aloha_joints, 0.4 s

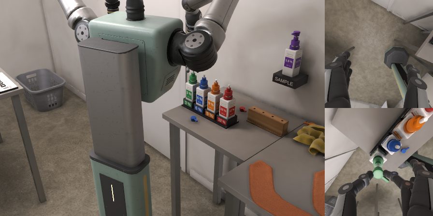R joints 124 5 -122 98 -57 30 -24, 505 7 1087, 0 0 -100, -89 -45 0, 20, tips 0 -21 144, 23 78 145, 0 16 146, -23 84 143. L joints -16 128 15 114 -68 31 -140, 442 429 1157, 0 0 -100, 0 -100 0, 126, tips 0 76 145, 23 -74 147, 0 -74 147, -23 -74 147. Torso joints 811. Base. Camera -917 -717 1720, 74 47 -48, 53 -85 -3
[-0.284, 2.242, 0.254, 1.983, -1.195, 0.539, -2.439, 1.00, 0.000, 0.076, 0.145, 0.023, -0.074, 0.147, 0.000, -0.074, 0.147, -0.023, -0.074, 0.147, 2.160, 0.079, -2.128, 1.704, -0.995, 0.518, -0.425, 0.16, 0.000, -0.021, 0.144, 0.023, 0.078, 0.145, 0.000, 0.016, 0.146, -0.023, 0.084, 0.143, 0.811, 0.000, 0.000, 0.000]

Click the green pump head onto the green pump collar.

[-0.283, 2.241, 0.254, 1.983, -1.195, 0.539, -2.440, 1.00, 0.000, 0.076, 0.145, 0.023, -0.074, 0.147, 0.000, -0.074, 0.147, -0.023, -0.074, 0.147, 2.158, 0.076, -2.126, 1.704, -0.989, 0.518, -0.440, 0.05, 0.000, -0.007, 0.139, 0.023, 0.078, 0.145, 0.000, -0.005, 0.137, -0.023, 0.088, 0.140, 0.811, 0.000, 0.000, 0.000]
